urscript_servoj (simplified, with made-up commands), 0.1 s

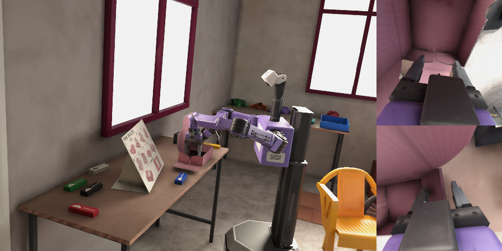R joints 93 33 91 117 -83 -113 135, 510 -72 73, 56 -9 -82, -25 -97 -6, 58. L joints 116 34 66 89 -36 -101 -26, 536 156 80, -3 1 -100, -96 27 3, 72. Torso joints 563. Base. Camera 488 2154 731, 4 -97 -23, -99 -7 9
right: servoj([1.6286, 0.5812, 1.5892, 2.0346, -1.4531, -1.9805, 2.3578])
right: rq_move(97)
left: servoj([2.0292, 0.5949, 1.1473, 1.5486, -0.6217, -1.7660, -0.4582])
left: rq_move(60)
set_torso([0.563])
set_base([0.000, 0.000, 0.0000])

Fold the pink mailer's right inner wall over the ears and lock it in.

right: servoj([1.5960, 0.5187, 1.5467, 1.9796, -1.4680, -2.0192, 2.3615])
right: rq_move(141)
left: servoj([2.0157, 0.5922, 1.1431, 1.5425, -0.6259, -1.7603, -0.4640])
set_base([0.000, 0.000, 0.0002])
